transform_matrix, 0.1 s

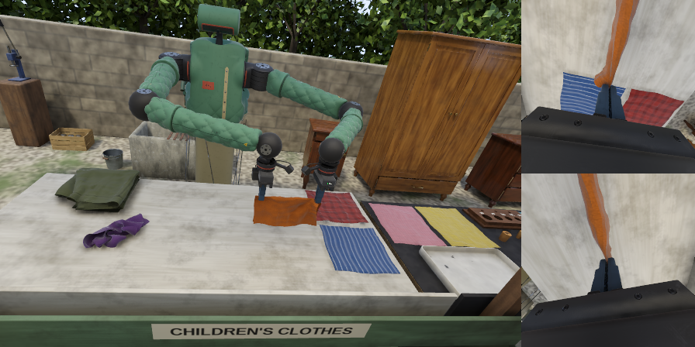R 841 214 1011, 0 0 -100, 100 0 0, 2. L 840 437 1011, 0 0 -100, -100 0 0, 2. Base. Camera 1654 65 1565, -86 14 -48, 9 99 12
right matrix: -0.002 1.000 0.000 0.841 1.000 0.002 0.002 0.214 0.002 0.000 -1.000 1.011; gripper: 0.002
left matrix: -0.001 -1.000 -0.003 0.840 -1.000 0.001 0.004 0.437 -0.004 0.003 -1.000 1.011; gripper: 0.002
base: 0.000 0.000 0.000

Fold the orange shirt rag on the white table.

right matrix: -0.002 1.000 0.016 0.840 1.000 0.002 -0.001 0.211 -0.001 0.016 -1.000 1.004; gripper: 0.000
left matrix: -0.001 -1.000 0.014 0.838 -1.000 0.001 0.001 0.433 -0.001 -0.014 -1.000 1.005; gripper: 0.000
